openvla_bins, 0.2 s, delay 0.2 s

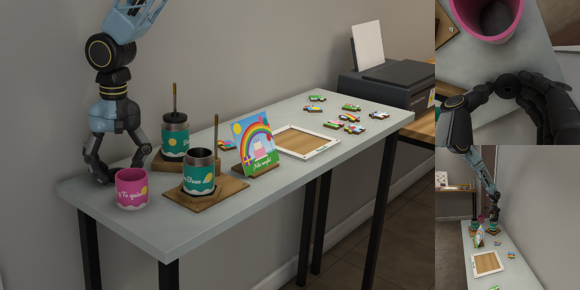R -232 55 1178, -3 92 39, -97 6 -22, 54, tips 0 -39 176, 30 30 178, 0 38 179, -30 30 178. Camera 1398, 2 -92 -40

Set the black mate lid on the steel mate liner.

128 128 128 128 128 128 64 128 135 127 128 124 128 128 125 127 128 124 128
